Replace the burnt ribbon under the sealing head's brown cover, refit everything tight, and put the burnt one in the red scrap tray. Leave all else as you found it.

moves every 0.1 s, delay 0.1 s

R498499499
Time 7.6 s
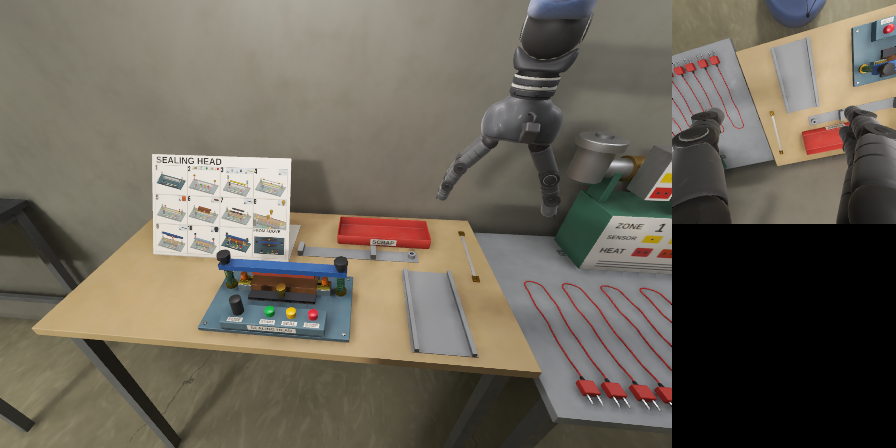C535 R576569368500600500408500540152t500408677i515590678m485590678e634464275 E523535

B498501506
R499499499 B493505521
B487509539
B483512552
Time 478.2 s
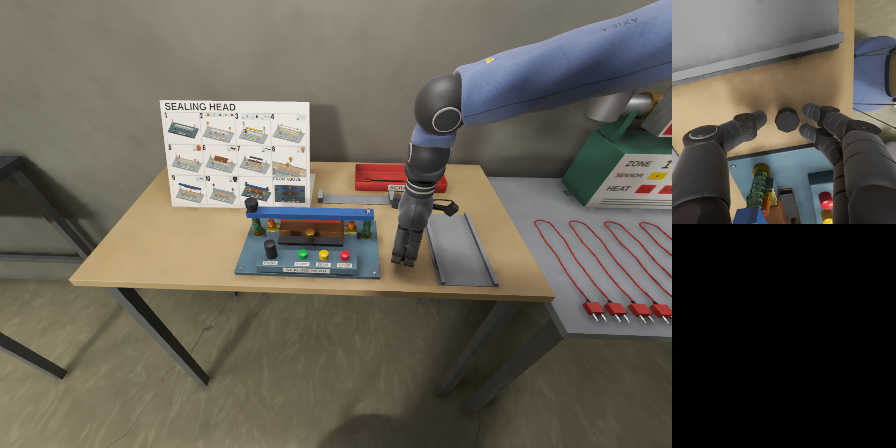C544 R544637368500600500469500405044t500466677i515532678m485533678e638506339 E496543

hold
hold
R499499499
hold
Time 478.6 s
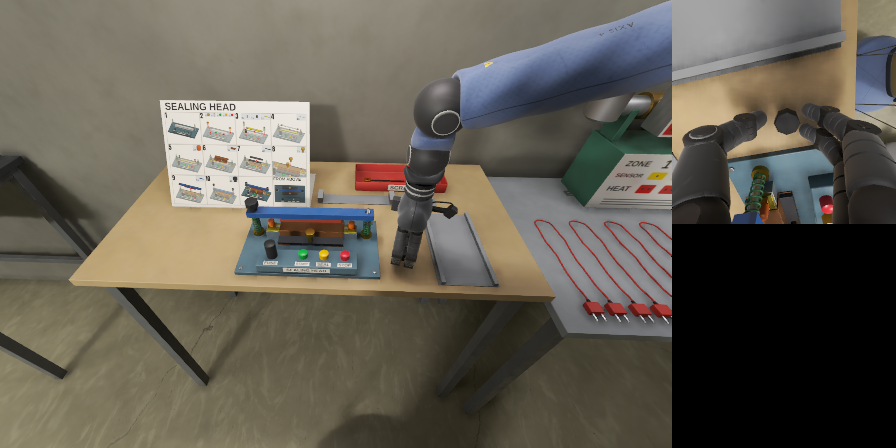C544 R544638368500600500469500405044t500466677i515532678m485533678e638506340 E496543

hold
Rt500505500i500494500m500495500
hold
Rt500505500i500494500m500495500
Rt500505500i500494500m500495500
Rt500505500i500494500m500495500
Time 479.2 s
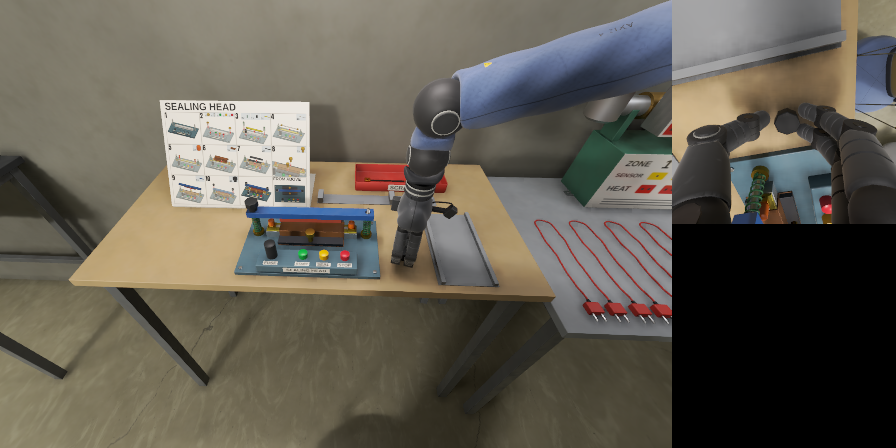C544 R544638368500600500469500405035t500470677i515527678m485528678e638506340 E496543

Rt500505500i500494500m500495500
Rt500505500i500494500m500495500
Rt500502499i500498499m500498499
Rt500507498i500494498m500495498
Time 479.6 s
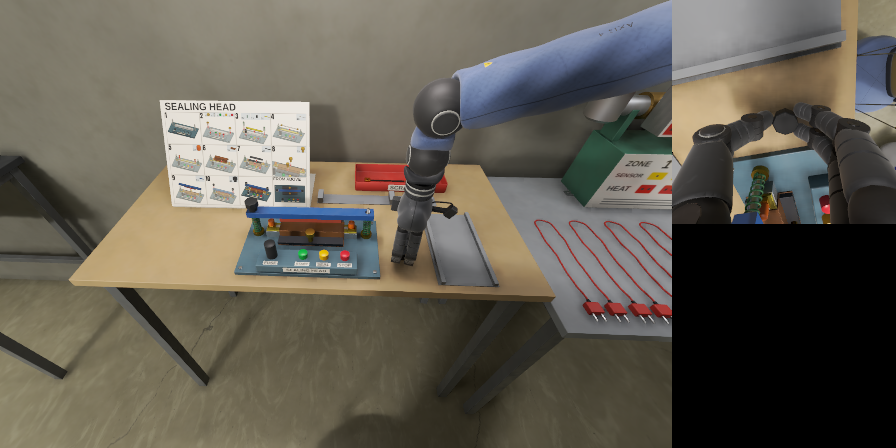C544 R544638368500600500469500405025t500475677i515521679m485523679e638506340 E496543

Rt500513495i500491496m500491496
Rt500515494i500489496m500489496
Rt500515495i500488496m500489497
hold
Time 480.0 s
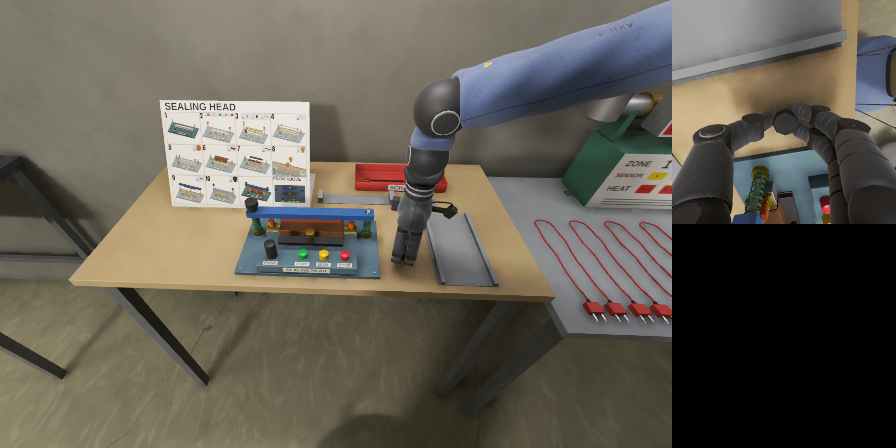C544 R544638368500600500469500405023t500476676i515521678m485523678e638506340 E496543

hold
R499493499500494500500m500488496
R499487499500487500500
R498481499500476500500
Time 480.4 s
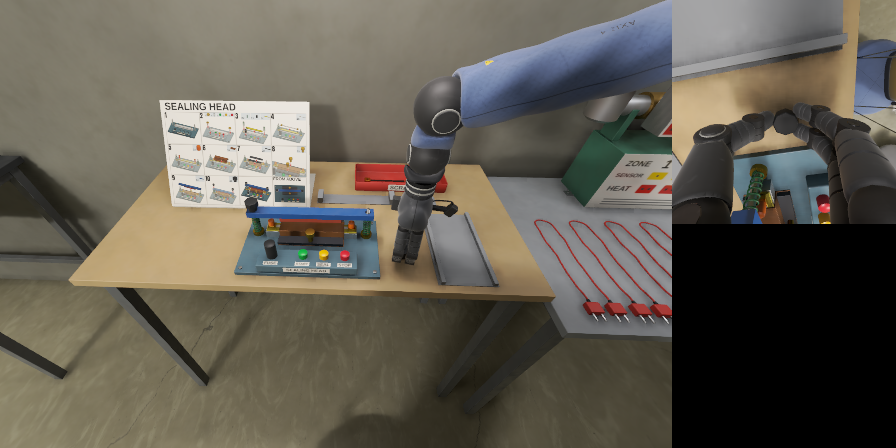C544 R544637368500600500474500403023t500476676i515521678m485523678e638506339 E496543

R497478500500467500500e499485493
R495476502500461500500e496482494
R493476503500458500500e494483495
R491478504500456500500e493485497
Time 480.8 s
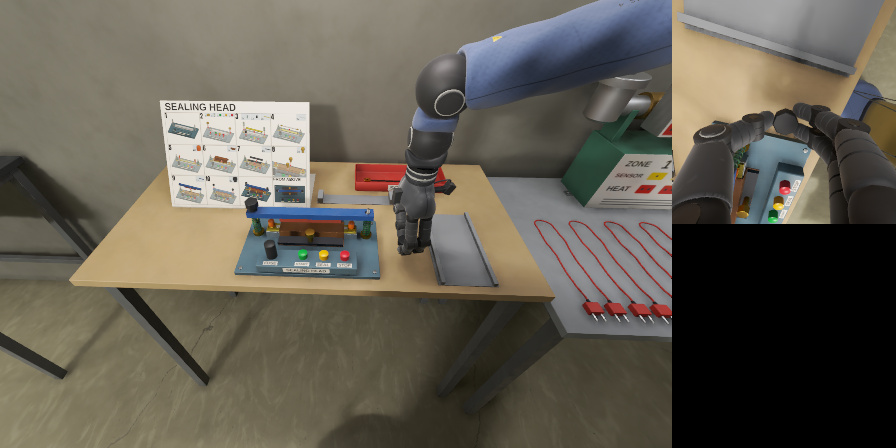C544 R543628369500600500523500403023t500476676i515521678m485523678e637500337 E496543

R490478506500455500500e492485497
R489479506500456500500e490485498
R488481507501456500500e489486499
R486482507501456500500e488487501
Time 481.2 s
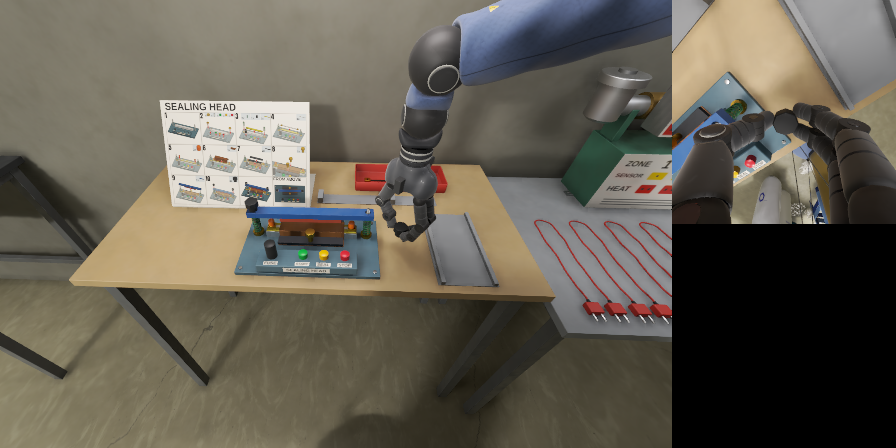C544 R539619372500600500577500436023t500476676i515521678m485523678e633492336 E496543

R485483508500456500500e486487501
R484483508500456500500e485487501
R484484509500456500500e485488502
R484485509500456500500e484487502
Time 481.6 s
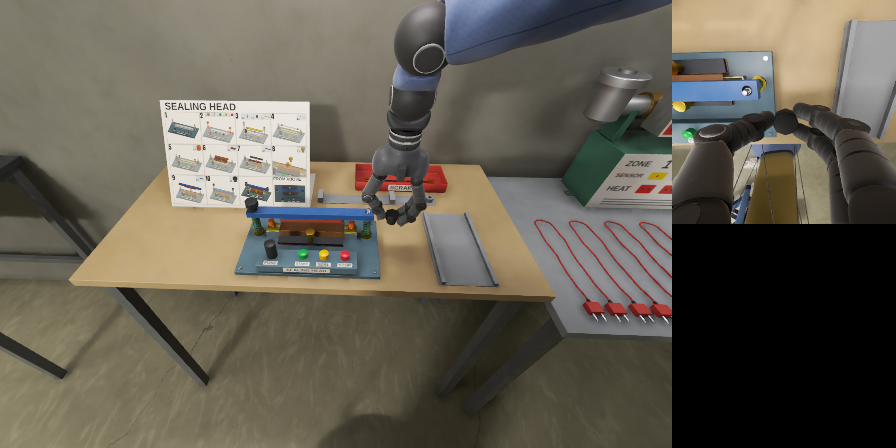C544 R533613375500600500600500495023t500476676i515521678m485523678e627486336 E496543

R484486509500456500500e483486501
R483486509501456500500e482487501
R482487510501457501500e483489502
R482493509500459501500e482492504
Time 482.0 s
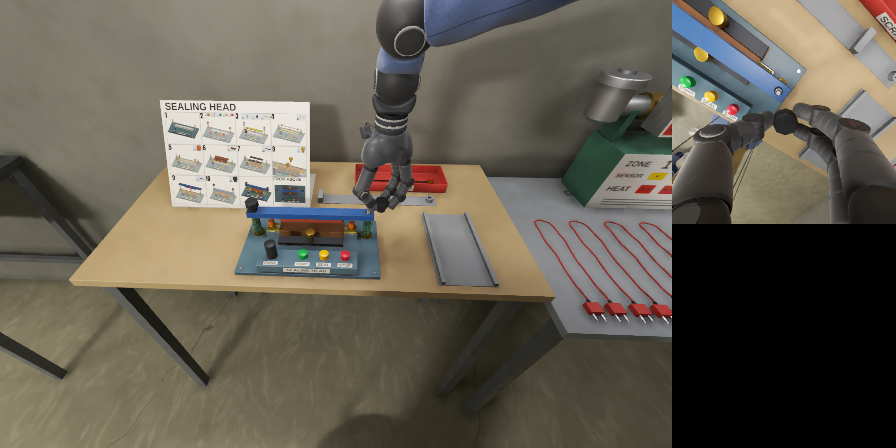C544 R527607380500600500583500556023t500476676i515521678m485523678e619479336 E496543

R485500509500462500500
R490507505500469500500
R495510502501477500500
R499507499501487500500
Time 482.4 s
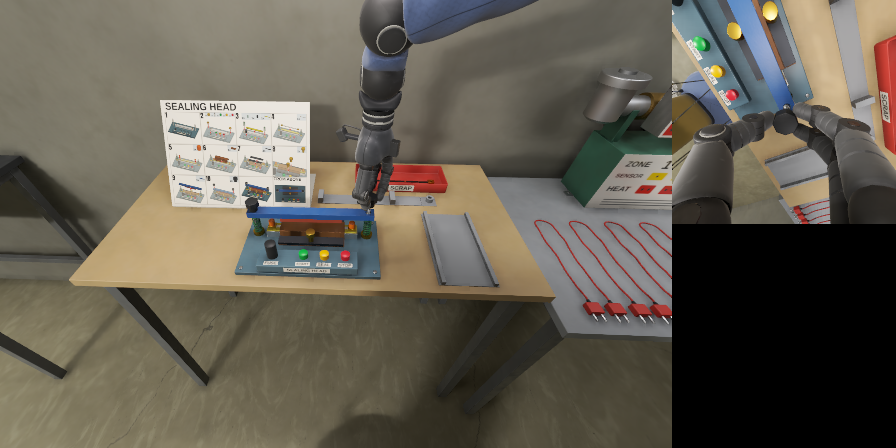C544 R522609383500600499546501589023t500476676i515521678m485523678e612476338 E496543

hold
hold
hold
R499498499500500500500
hold
